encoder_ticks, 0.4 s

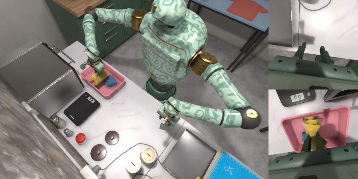R joints 101 59 -102 117 113 -95 80, 445 -266 153, 3 0 -100, 14 -99 1, 16. L joints 116 70 -113 134 117 -96 95, 367 286 181, 0 0 -100, 5 -100 0, 49. Torso joints 284. Base. Camera 683 367 1026, -33 -36 -87, -74 68 0
3202,2715,888,3383,3335,964,2955,16,3366,2843,758,3569,3382,955,3129,49,284,0,0,2048

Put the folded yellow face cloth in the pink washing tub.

3194,2822,893,3380,3337,954,2869,9,3366,2843,758,3569,3382,954,3129,49,284,0,0,2048
